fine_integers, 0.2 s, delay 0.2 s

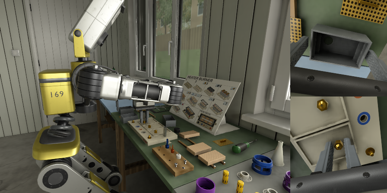R 346 63 35, -1 0 -100, -100 7 1, 22. L 320 342 35, 0 0 -100, -100 -2 0, 110. Base. Camera -6 -779 398, 38 89 -23, 92 -39 -1
34606,6329,3534,21364,-22926,-51,2194,32030,34162,3456,22406,-22014,7,11000,0,0,0

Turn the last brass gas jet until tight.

34605,6318,3538,25346,-18478,-72,2194,32023,34163,3444,22407,-22012,4,11000,-5,-3,-2
